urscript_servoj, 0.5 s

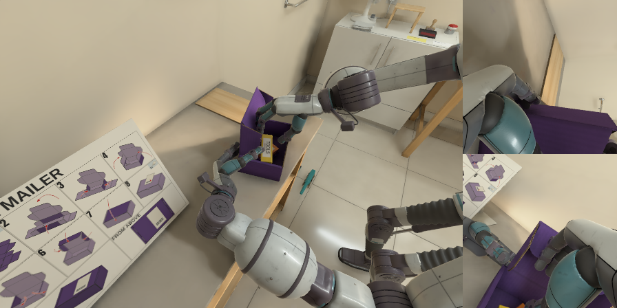R joints 76 26 -59 129 5 -104 64, 657 15 956, 32 -1 -95, 95 -2 32, 50, tips 21 22 153, 30 92 155, 6 93 154. L joints 56 23 -16 83 104 -80 53, 726 60 905, -47 -86 21, -65 49 58, 111, tips 21 8 153, 30 -122 156, 6 -124 155. Torso joints 416. Base. Camera 640 544 1416, 18 -65 -74, -96 -29 2
servoj([1.3294, 0.4495, -1.0281, 2.2563, 0.0883, -1.8108, 1.1152]) # right
rq_move(147) # right
set_thumb([0.021, 0.022, 0.153]) # right
set_index([0.030, 0.092, 0.155]) # right
set_middle([0.006, 0.093, 0.154]) # right
servoj([0.9817, 0.3935, -0.2815, 1.4413, 1.8178, -1.3989, 0.9269]) # left
rq_move(17) # left
set_thumb([0.021, 0.008, 0.153]) # left
set_index([0.030, -0.122, 0.156]) # left
set_middle([0.006, -0.124, 0.155]) # left
set_torso([0.416])
set_base([0.000, 0.000, 0.0000])

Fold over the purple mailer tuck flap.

servoj([1.3317, 0.4411, -1.0085, 2.2417, 0.1358, -1.8261, 1.1065]) # right
set_index([0.030, 0.093, 0.155]) # right
set_middle([0.005, 0.094, 0.155]) # right
rq_move(18) # left
set_index([0.030, -0.127, 0.154]) # left
